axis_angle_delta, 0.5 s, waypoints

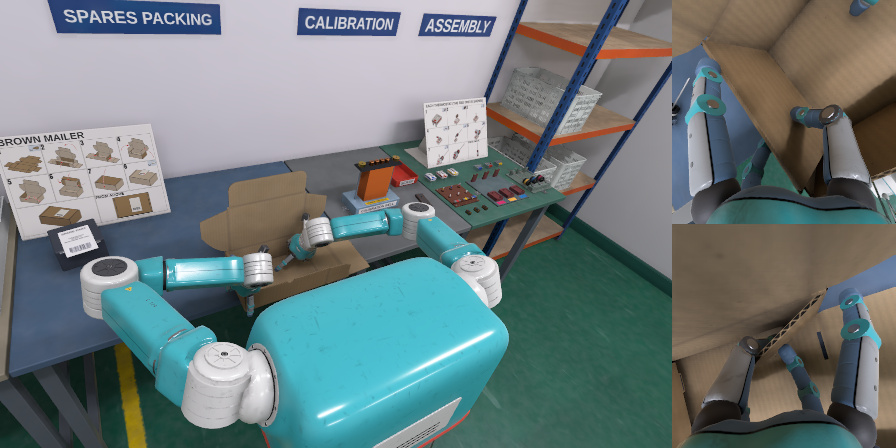R 530 -78 806, 53 6 -85, -75 -43 -50, 0, tips 0 -11 124, 76 0 122, 0 1 120, -76 0 122. L 441 123 835, 56 2 -83, 3 -100 -1, 17, tips 0 19 122, 82 0 119, 0 -12 120, -81 0 119. Base. Camera -255 329 1663, 64 -45 -63, -48 -87 14

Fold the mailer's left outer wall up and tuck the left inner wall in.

right position: -0.1 -0.1 -1.4; rotation: -0.96 0.28 0.07 0.2; thumb: 0.0 3.1 -2.4; index: 0.1 0.0 0.0; middle: 0.0 -3.0 -2.9; ring: 0.0 0.0 0.0
left position: 0.1 0.0 0.0; rotation: -0.52 0.75 -0.41 0.1; gripper: 1.9; thumb: 0.0 0.2 0.0; index: 0.0 0.0 0.0; middle: 0.0 -0.2 0.0; ring: 0.0 0.0 0.0
base: 0.0 0.0 0.0
